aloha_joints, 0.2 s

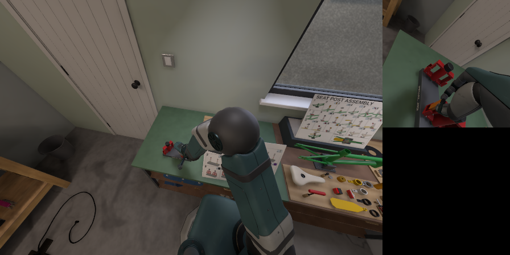R joints -57 36 127 -24 -11, 320 422 120, 14 1 -99, 40 91 6, 2, tips 16 34 124, 16 58 125, 7 45 62. Torso joints 713. Base. Head 25 52. Camera 8 205 858, 56 26 -79, 42 -91 0
[-1.003, 0.627, 2.217, -0.421, -0.192, 0.03, 0.016, 0.034, 0.124, 0.016, 0.058, 0.125, 0.007, 0.045, 0.062, 0.713, 0.000, 0.000, 0.000, 0.436, 0.908]

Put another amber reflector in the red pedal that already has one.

[-1.002, 0.642, 2.212, -0.430, -0.193, 0.00, 0.017, 0.044, 0.121, 0.018, 0.048, 0.122, 0.007, 0.045, 0.062, 0.713, 0.000, 0.000, 0.000, 0.435, 0.908]
